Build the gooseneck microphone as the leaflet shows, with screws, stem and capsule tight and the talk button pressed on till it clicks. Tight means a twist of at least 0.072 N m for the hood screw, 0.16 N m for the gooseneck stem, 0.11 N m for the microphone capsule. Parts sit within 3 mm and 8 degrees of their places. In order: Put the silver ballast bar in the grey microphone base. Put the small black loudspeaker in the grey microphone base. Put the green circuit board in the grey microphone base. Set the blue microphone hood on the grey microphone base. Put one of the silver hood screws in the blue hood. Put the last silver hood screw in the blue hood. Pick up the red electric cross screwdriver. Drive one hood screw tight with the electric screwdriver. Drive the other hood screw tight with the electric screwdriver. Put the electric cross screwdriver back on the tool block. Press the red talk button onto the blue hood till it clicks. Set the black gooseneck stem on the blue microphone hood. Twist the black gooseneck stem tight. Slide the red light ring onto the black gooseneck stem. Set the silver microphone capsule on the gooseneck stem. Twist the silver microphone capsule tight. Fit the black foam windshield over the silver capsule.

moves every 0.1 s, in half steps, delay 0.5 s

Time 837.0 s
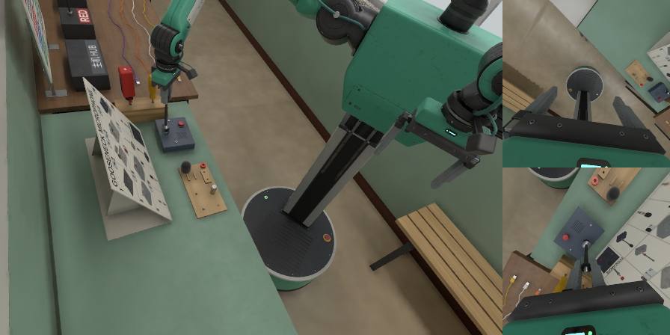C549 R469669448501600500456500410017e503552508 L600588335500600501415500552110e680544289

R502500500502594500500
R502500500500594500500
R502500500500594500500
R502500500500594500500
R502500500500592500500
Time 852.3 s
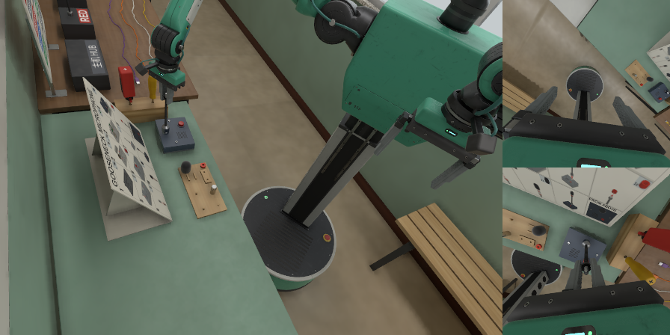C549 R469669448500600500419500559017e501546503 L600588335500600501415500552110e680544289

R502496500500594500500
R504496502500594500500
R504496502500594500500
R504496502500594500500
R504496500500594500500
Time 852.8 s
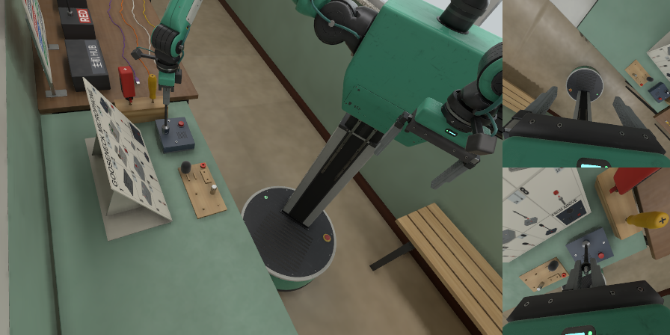C549 R469669448500600500504500600017e501545502 L600588335500600501415500552110e680544289

R504496500500594500500
R504496500500578500500
R504496502500540500500
hold
hold
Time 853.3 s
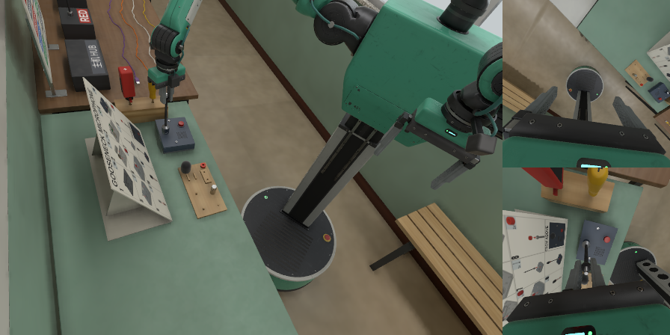C549 R469669448500600500574500568017e500544501 L600588335500600501415500552110e680544289

R504496502500500500500
R504496500500496500511
R504496500500484500500
R502496500500458500500
R502496502500420500500
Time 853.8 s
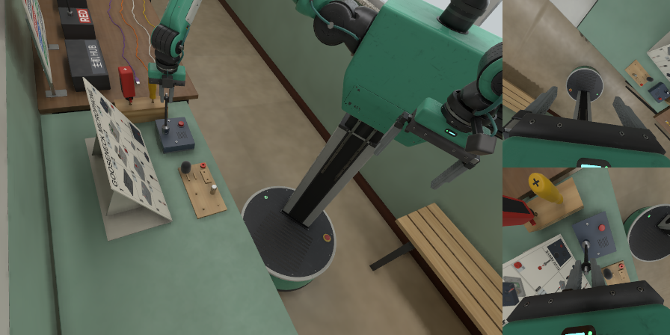C549 R469669448500600500598500521017e500544500 L600588335500600501415500552110e680544289

R502498502500392500500
R502498502500382500500
R502498500500382500500
R504498500500382500500
R504498500500382500500
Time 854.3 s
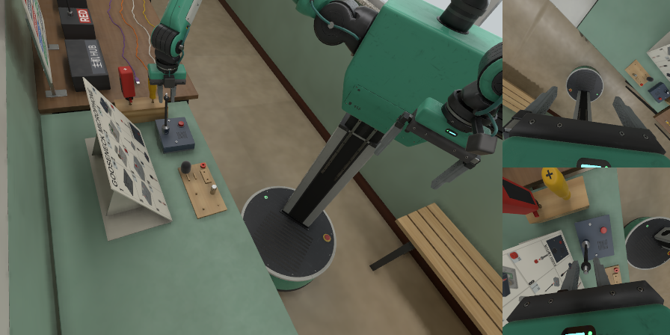C549 R469669448500600500590500543028e500544500 L600588335500600501415500552110e680544289

R504496500498380500500
R502496500498380500500
R502498500500382500500
R502498500500382500500
R502498500500382500500
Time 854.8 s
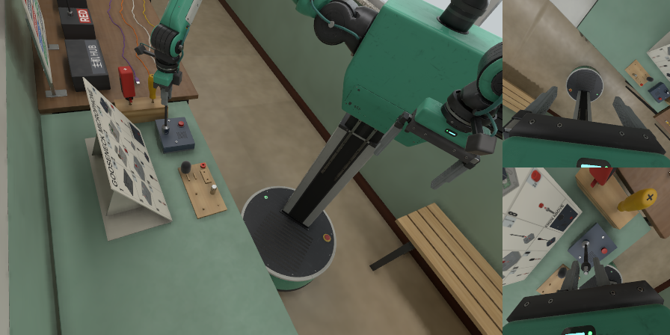C549 R469669448501600501504499600028e500545501 L600588335500600501415500552110e680544289

R504498502500382500500
R504498502498382500500
R502496502498382500500
R502496500500382500500
R504498500500382500500
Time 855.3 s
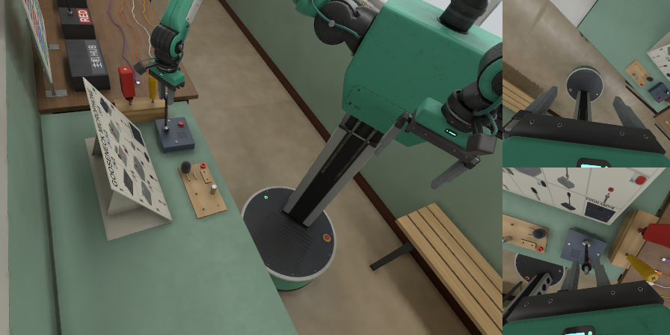C549 R469669448501600501408500538028e501546502 L600588335500600501415500552110e680544289

R504498500500380500500
R502498500500380500500
R502498502500382500500
R502498502500382500500
R502496502500382500500e502510508
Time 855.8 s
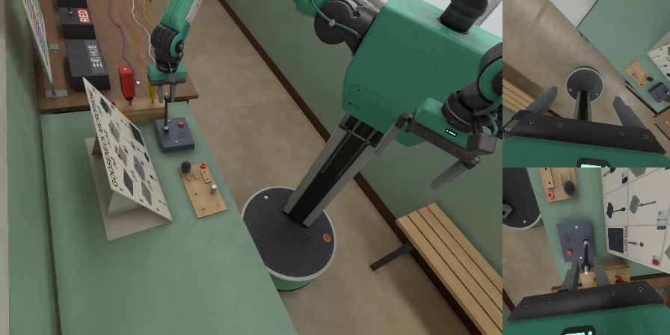C549 R469669448501600500418501443028e501546503 L600588335500600501415500552110e680544289

R504496500500404500500
R502498500498450500500
R504498502500486500500
hold
R502496500
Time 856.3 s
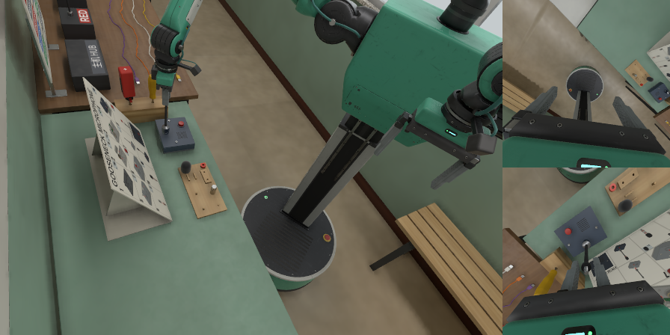C549 R469669448501600501514501401028e501547503 L600588335500600501415500552110e680544289

R502498500500500500472
hold
hold
hold
R502498500500506500500
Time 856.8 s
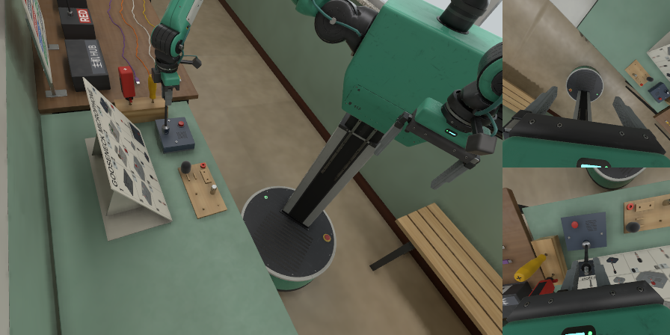C549 R470669448501600501546500411028e501547504 L600588335500600501415500552110e680544289

R502498500500516500500
R504498500500538500500
R504498500500566502500
R502498500500586500500
R502498502500592500500
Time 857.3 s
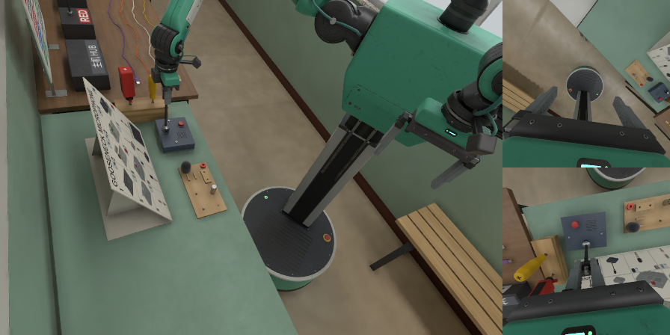C549 R469669448501600501545500411017e501547504 L600588335500600501415500552110e680544289

R504498502500594500500
R502498500500594500500
R502496500500594500500
R502496502500594500500
R504496502502594500500
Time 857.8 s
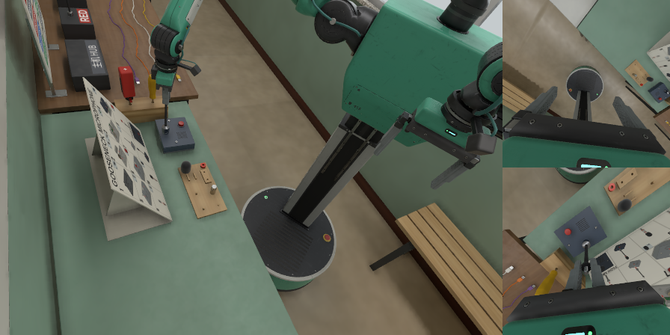C549 R469669448501600500484500401017e501547504 L600588335500600501415500552110e680544289

R504496502502594500500
R504496502500594500500
R504496500500594500500
R502496500500594500500
R502496502500594500500
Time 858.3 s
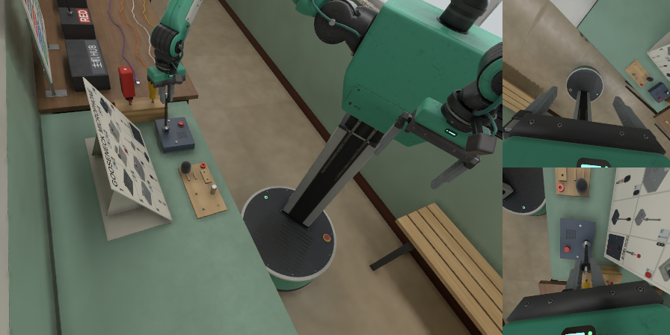C549 R469669448501600500414500449017e501546503 L600588335500600501415500552110e680544289

R504496502500594500500
R504496500500594500500
R504496500502596500500
R504496500502596500500
R504496502500594500500
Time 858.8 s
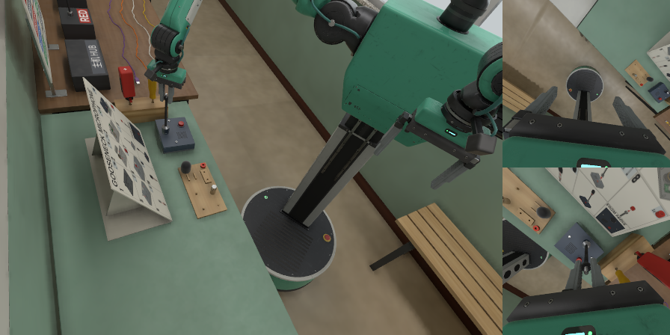C549 R469669448500600500406500534017e501545502 L600588335500600501415500552110e680544289

R504496502500594502500
R504496500502594500500
R504496500500594500500
R504496500500594500500
R502496500500594500500
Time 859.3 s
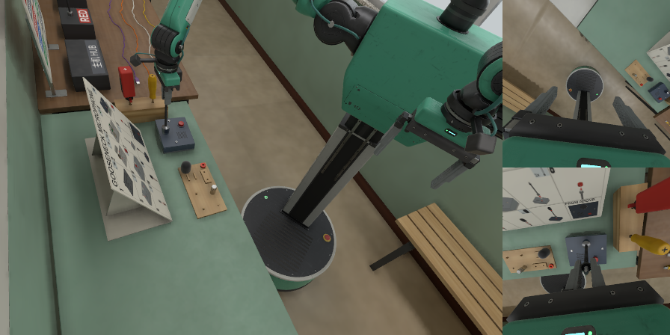C549 R469669448500600500467500594017e500544501 L600588335500600501415500552110e680543289

R502496502500584500500
R502496502500550500500
hold
hold
R502496500500500500522
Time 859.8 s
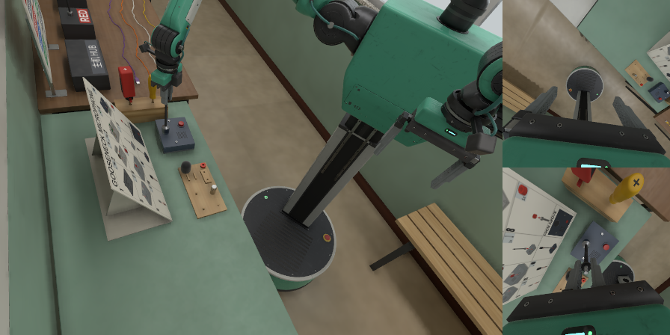C549 R470669448500600500543499590017e500544500 L600588335500600501415500552110e680544289

hold
hold
hold
hold
hold
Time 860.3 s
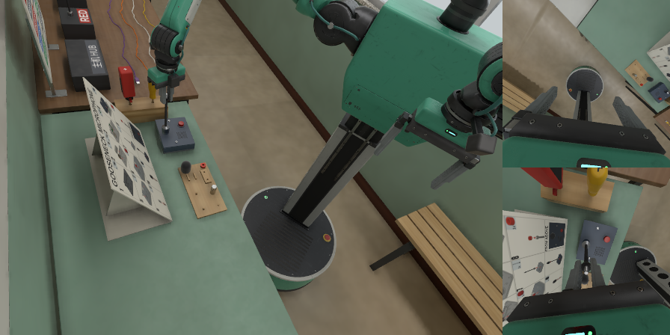C549 R469669448501600500568499574022e500543500 L600588335500600501415500552110e680544289

R504480502
R504458500
R512436494500490502500
R524428487500476500500
R541456475500456500500
R553498465500438500500
R557526461500428500500
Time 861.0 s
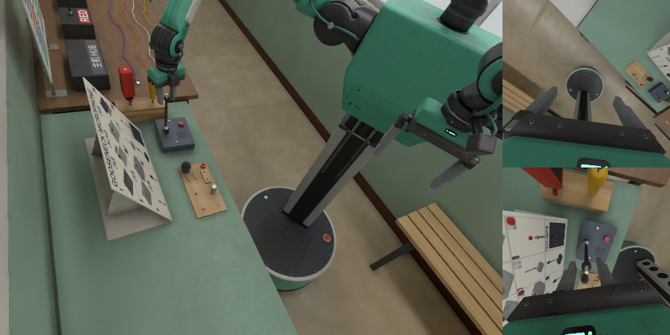C549 R469668448501600500568499574039e500542500 L600588335500600501415500552110e680544289

R555534461500426500500
R557536463500428500500
R557536463500428500500
R557538465500428500500
R553542465500428500500
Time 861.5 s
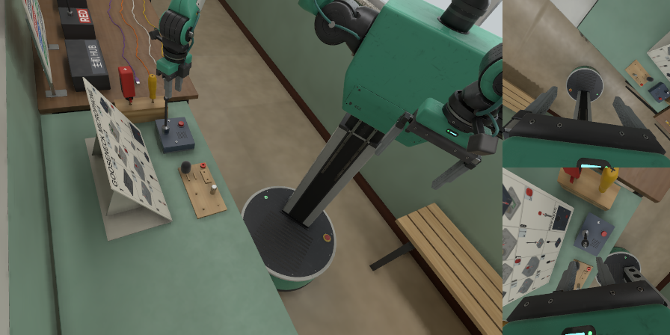C549 R478658441500600501536499593039e503536500 L601588335500600501415500552110e680544289

R549548469500428500500
R545552471500428500500
R543556473498428500500
R541558477500428500500
R534562479500428500500
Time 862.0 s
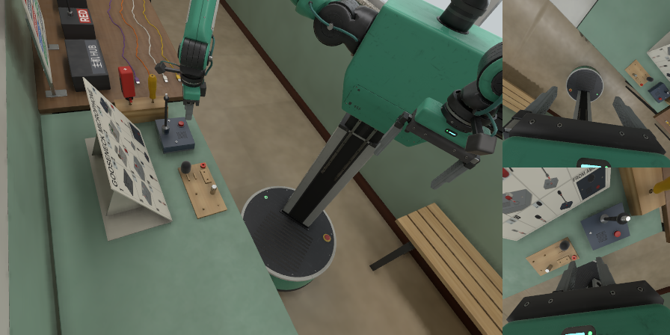C549 R491667432500600501475499597039e498548499 L600588335500600501415500552110e680543289

R528566483500428500500
R522570486500428500500
R518570488500428500500
R514570492500430500500
R512566496498436500500
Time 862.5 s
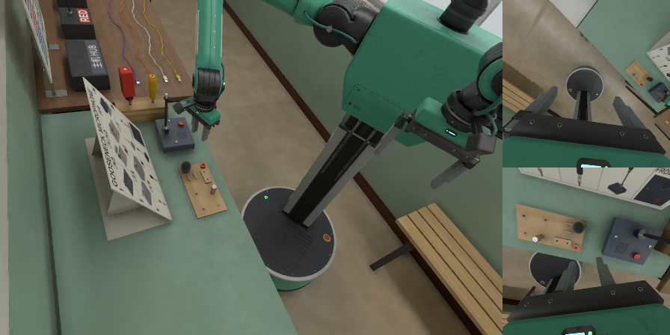C549 R504684424500600501415500553039e495578499 L600588335500600501415500552110e680543289

R506552498498452500500
R504536500500470502500
R504518500500486502500
hold
hold
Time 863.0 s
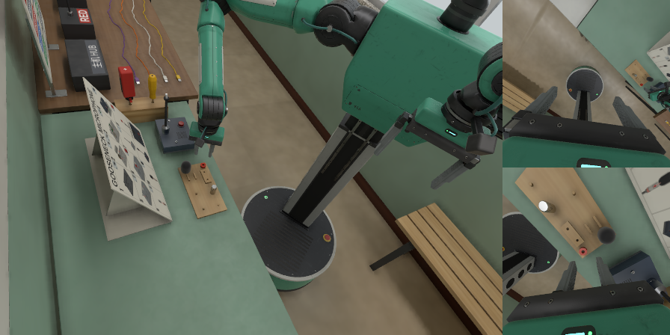C549 R508703420501600501401501490039e498599497 L600588335500600501415500552110e680543289

hold
hold
R504506500
R506514500
R508518500
R506518500
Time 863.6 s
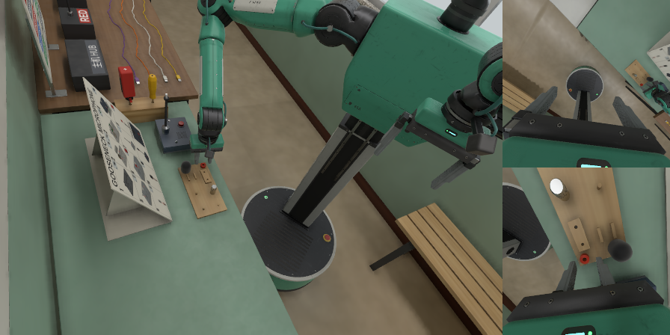C549 R509710420500600500405500470039e499603496 L600588335500600501415500552110e680543289

R504514500
R502510500
hold
hold
hold
R502498502500500500461
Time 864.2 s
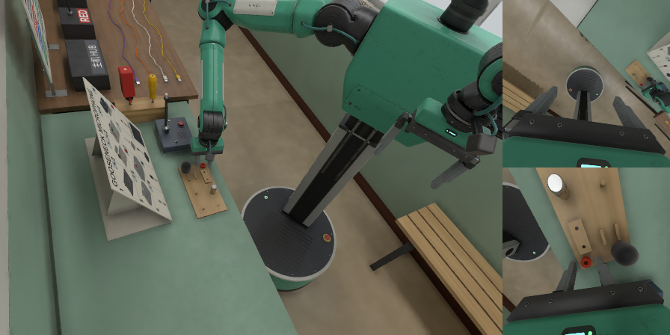C549 R510715420500600500404500470039e500607496 L600588335500600501415500552110e680543289

hold
hold
hold
hold
hold
